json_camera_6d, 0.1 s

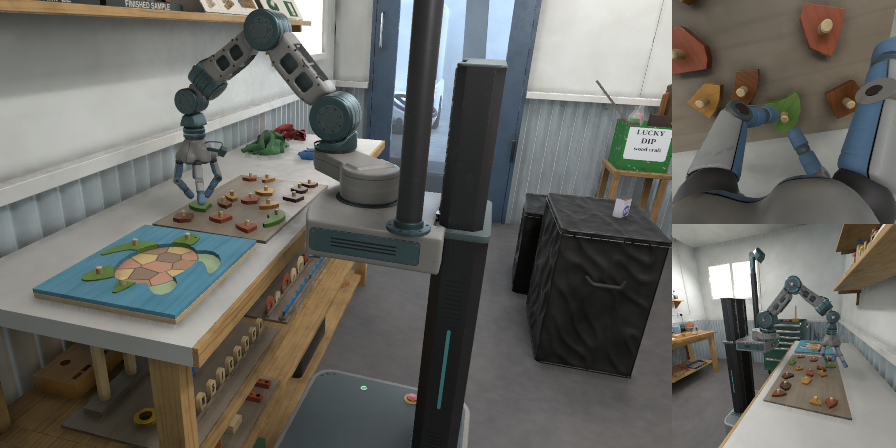R -395 -90 1441, -3 93 37, -95 9 -29, 25, tips 0 -22 157, 124 0 138, 0 22 157, -124 0 138. Base. Camera 1309, 3 -93 -36
{"arm": {"position": [-0.395, -0.090, 1.441], "rotation": [0.306, 0.359, -0.882, -0.952, 0.087, -0.295], "gripper": 0.025, "thumb": [0.000, -0.022, 0.157], "index": [0.124, 0.000, 0.138], "middle": [0.000, 0.022, 0.157], "ring": [-0.124, 0.000, 0.138]}, "base": [0.000, 0.000, 0.000]}

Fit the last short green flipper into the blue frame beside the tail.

{"arm": {"position": [-0.396, -0.076, 1.446], "rotation": [0.306, 0.350, -0.885, -0.952, 0.086, -0.295], "gripper": 0.016, "thumb": [0.000, -0.017, 0.157], "index": [0.124, 0.000, 0.138], "middle": [0.000, 0.018, 0.157], "ring": [-0.125, 0.000, 0.138]}, "base": [0.000, 0.000, 0.000]}
